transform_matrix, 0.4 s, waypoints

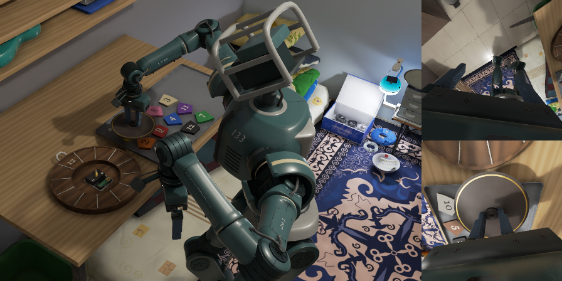R 346 -460 92, 0 0 -100, 84 -55 0, 27. L 329 259 387, 0 0 -100, 0 -100 0, 110. Base. Camera 495 1154 1412, -20 -73 -65, -98 21 6
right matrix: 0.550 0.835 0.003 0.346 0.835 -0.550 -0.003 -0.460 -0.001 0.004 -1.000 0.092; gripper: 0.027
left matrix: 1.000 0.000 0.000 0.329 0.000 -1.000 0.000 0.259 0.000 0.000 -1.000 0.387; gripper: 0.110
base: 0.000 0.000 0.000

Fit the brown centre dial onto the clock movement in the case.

right matrix: 0.543 0.840 0.003 0.435 0.840 -0.543 -0.003 -0.346 -0.001 0.004 -1.000 0.092; gripper: 0.001
